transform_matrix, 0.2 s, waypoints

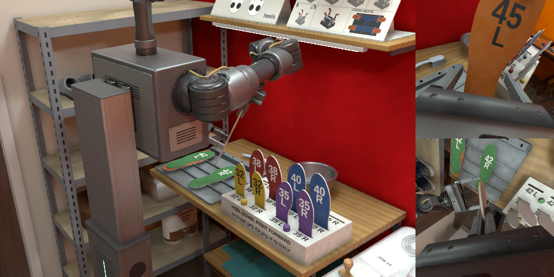R 526 98 1097, -24 35 -91, 51 -75 -42, 4. L 495 166 966, 51 -75 -42, -81 -58 6, 93. Base. Camera -682 -1155 1722, 59 71 -39, 76 -65 -4
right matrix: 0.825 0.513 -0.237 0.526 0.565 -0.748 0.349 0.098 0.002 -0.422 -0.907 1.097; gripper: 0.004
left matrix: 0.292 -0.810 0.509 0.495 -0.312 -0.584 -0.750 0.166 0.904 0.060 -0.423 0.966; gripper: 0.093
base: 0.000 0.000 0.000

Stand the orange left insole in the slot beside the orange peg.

right matrix: 0.825 0.513 -0.236 0.526 0.565 -0.747 0.349 0.098 0.003 -0.421 -0.907 1.097; gripper: 0.000
left matrix: 0.291 -0.812 0.506 0.495 -0.313 -0.581 -0.751 0.166 0.904 0.060 -0.424 0.966; gripper: 0.097
